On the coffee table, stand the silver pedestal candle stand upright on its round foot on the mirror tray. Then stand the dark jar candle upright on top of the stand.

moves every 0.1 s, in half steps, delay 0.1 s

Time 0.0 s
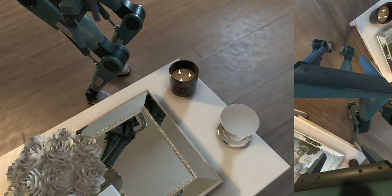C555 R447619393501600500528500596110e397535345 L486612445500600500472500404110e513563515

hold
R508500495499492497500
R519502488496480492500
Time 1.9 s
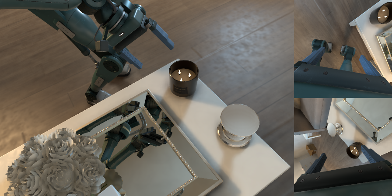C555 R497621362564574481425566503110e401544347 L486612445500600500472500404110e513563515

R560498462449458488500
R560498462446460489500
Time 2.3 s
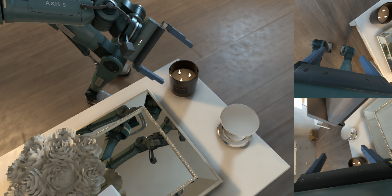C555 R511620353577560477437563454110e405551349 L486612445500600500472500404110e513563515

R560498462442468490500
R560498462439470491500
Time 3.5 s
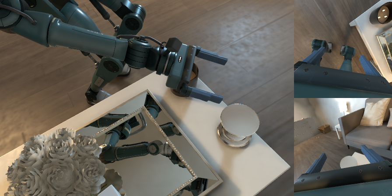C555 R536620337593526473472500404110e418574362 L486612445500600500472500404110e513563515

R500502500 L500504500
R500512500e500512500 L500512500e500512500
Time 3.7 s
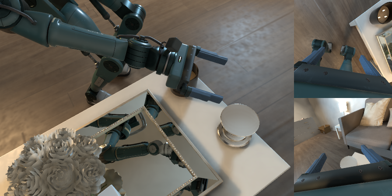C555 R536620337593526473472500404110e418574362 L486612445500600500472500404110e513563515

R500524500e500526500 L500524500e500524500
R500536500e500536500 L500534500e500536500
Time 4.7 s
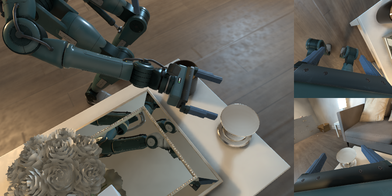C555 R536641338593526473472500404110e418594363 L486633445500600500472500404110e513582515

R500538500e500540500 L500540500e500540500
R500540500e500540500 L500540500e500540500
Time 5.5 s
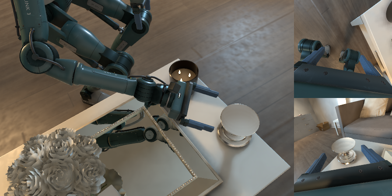C555 R536658337593526473472500404110e418611363 L486651445500600500472500404110e513600515

R500534500e498534493 L500532500e503538499
R500522500e497526490 L500522500e503530499
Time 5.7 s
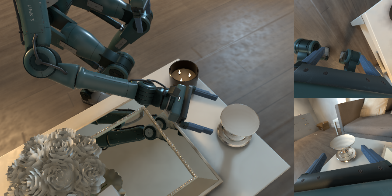C555 R536663337593526473472500404110e418616363 L486655445500600500472500404110e513604515

R500510500e498514495 L500512500
R500504500 L500504500
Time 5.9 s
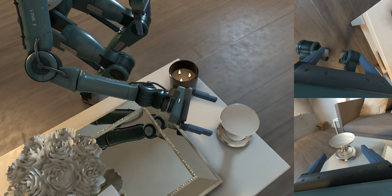C555 R536664337593526473472500404110e418619362 L486657445500600500472500404110e513608515

hold
hold
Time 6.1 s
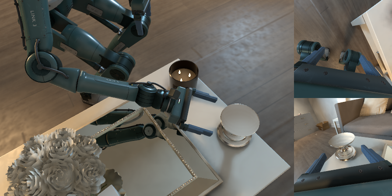C555 R536664337593526473472500404110e418619362 L486657445500600500472500404110e514608515

hold
R511508498500500500470
R525516494
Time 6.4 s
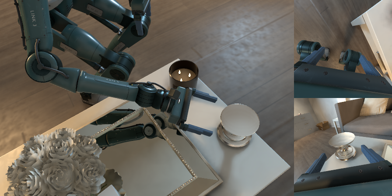C555 R536665337593526473472500404110e418619362 L486657445500600500472500404110e513608515

R544526490
R555532488
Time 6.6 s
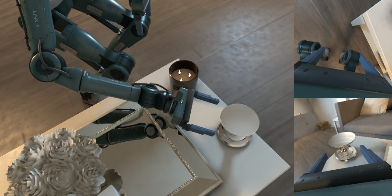C555 R538666337593526473472500404099e420621364 L486657445500600500472500404110e513608515

R560528488
R557518484500498500500
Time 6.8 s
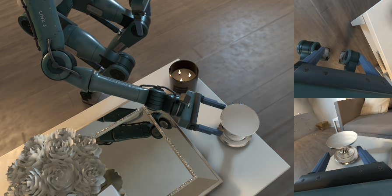C555 R544670335593526472471500404081e428623367 L486657445500600500472500404110e513608515

R545512487
R536510489
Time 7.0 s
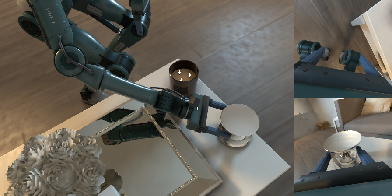C555 R550672334593526473472500404080e438620367 L486657445500600500472500404110e513608515

R528510493
R519506494
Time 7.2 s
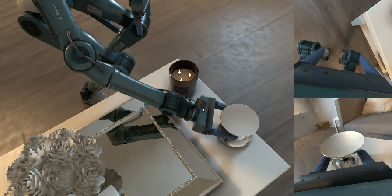C555 R554673332593526473472500404080e444618368 L486657445500600500472500404110e513608515

R510502497
hold
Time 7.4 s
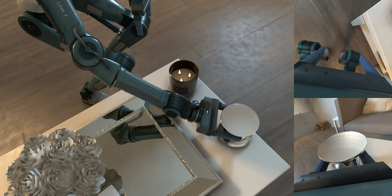C555 R557674331593526472471500404080e449617369 L486657445500600500472500404110e513608515

hold
hold
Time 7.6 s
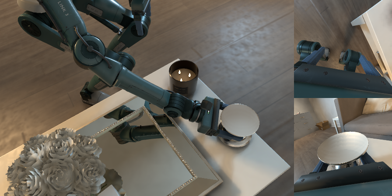C555 R557674332593526473471500404080e449617369 L486657445500600500472500404110e513608515

R498500495500500500460
R499498491500500500460
R498498493500500500460
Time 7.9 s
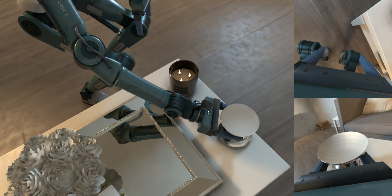C555 R557674331593526473471500404079e449617369 L486657445500600500472500404110e513608515

R501500498500498500460
R500500500500500500460
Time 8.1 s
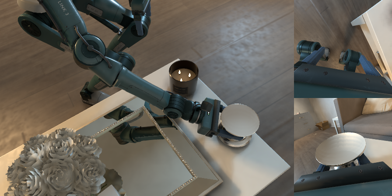C555 R557674330593526472471500404061e449616369 L486657445500600500472500404110e513608515

R502498501500500500460
R497502501499500502460
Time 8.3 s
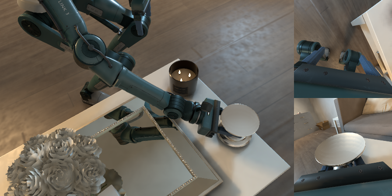C555 R557674330593526473472500404043e450616369 L486657445500600500472500404110e513608515

R500498500500500500490
R500486500500500500490
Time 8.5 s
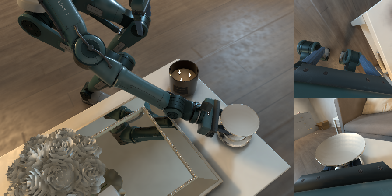C555 R557674330593526473472500404038e449616369 L486657445500600500472500404110e513608515

R498468499500500500490
R492448497
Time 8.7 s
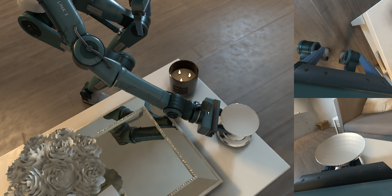C555 R557673330592527473472500404037e448616368 L486657445500600500472500404110e513608515

R487440495500502500500
R484444492e450518497
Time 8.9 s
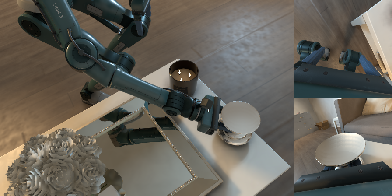C555 R556668330592527473472500404037e443617366 L486657445500600500472500404110e513608515

R482464491499504497500e468508495
R482482491498506499500e476504496
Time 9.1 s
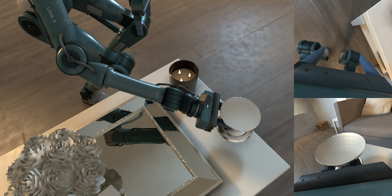C555 R554662330592527473471501404037e438619366 L486657445500600500472500404110e513608515

R483492494497508501500e480498491
R481492493499508502500e483486481
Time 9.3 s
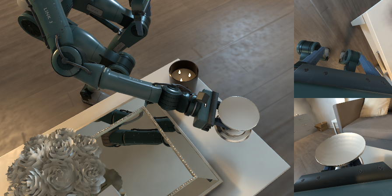C555 R552660329592527471469501405037e435620365 L486657445500600500472500404110e513608515

R481494493500506500500e484484479
R481494493500506500500e486486484
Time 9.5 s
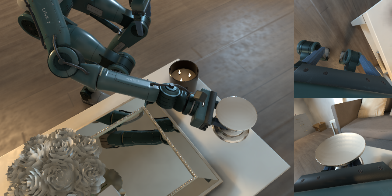C555 R551659328591527468466500406037e433618363 L486657445500600500472500404110e513608515

R483496494500506500500e485490488
R481494493500508500500
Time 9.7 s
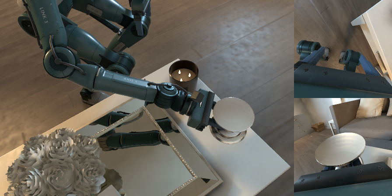C555 R549659328590527466464500407037e431617362 L486657445500600500472500404110e513608515

R474494491500510500500
R443496482502518501500
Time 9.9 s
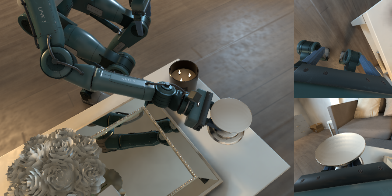C555 R547659327589527463462500408037e430616360 L486657445500600500472500404110e513608515

R409500469501526503500
R393500466499532502500
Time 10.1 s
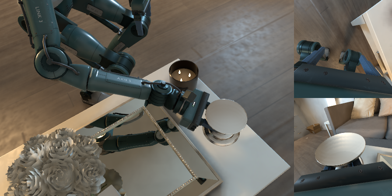C555 R541658325586527458456500410037e425614358 L486657445500600500472500404110e513608515

R390498464500534500500
R390498464500534500500
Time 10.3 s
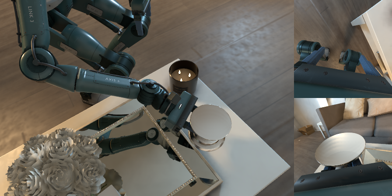C555 R529658321580528448446500416037e418611355 L486657445500600500472500404110e513608515

R390498463498534499500
R390498463498534499500
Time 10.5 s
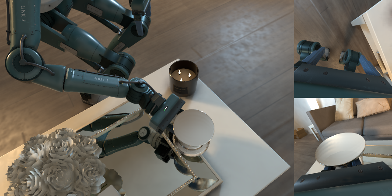C555 R517658318573529438435500424037e411608354 L486657445500600500472500404110e513608515

R390498463497532497500
R395502466497532497500
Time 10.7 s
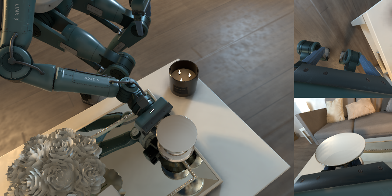C555 R505658314565528429426500432037e405605353 L486657445500600500472500404110e513608515

R408510471496528499500
R447520483498518499500
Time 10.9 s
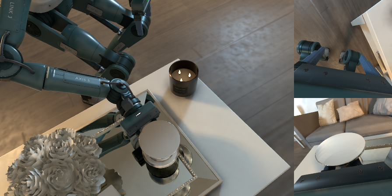C555 R494659311557527422419500441037e401602352 L486657445500600500472500404110e513608515

R481528493
R496522499
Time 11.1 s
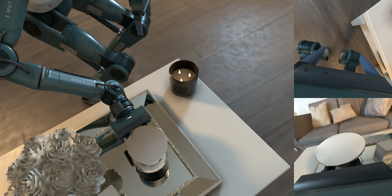C555 R487661308551526418415500447037e399602352 L486657445500600500472500404110e513608515

R501506498
hold
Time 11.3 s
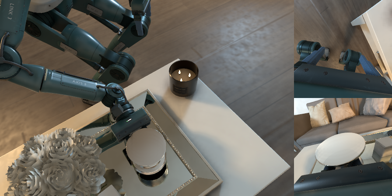C555 R487664308550526418415500448037e400604353 L486657445500600500472500404110e513608515

hold
R500508500
